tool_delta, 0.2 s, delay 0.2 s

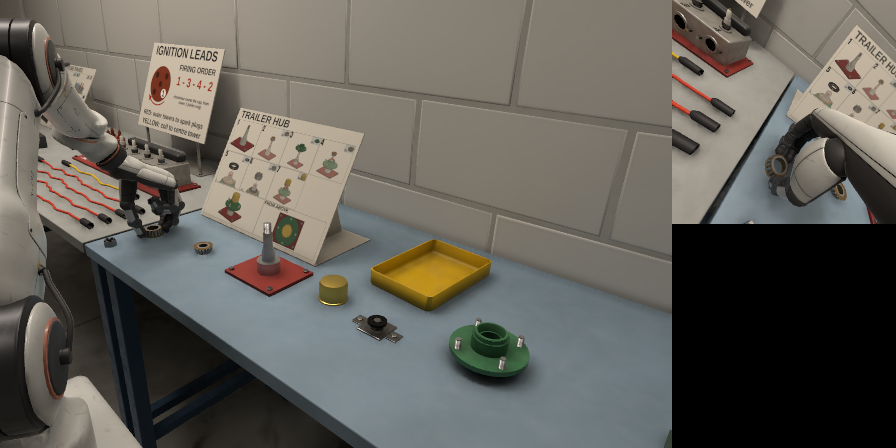R -427 471 1083, 0 100 0, 68 0 73, 37, tips 21 37 177, 34 96 178, 8 93 178, -14 57 94, -30 55 85. Camera 492, 1 39 92, 100 -2 0

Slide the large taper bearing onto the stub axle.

R500500500500500500482t501514497i499494498m500496499r500500496l500500496
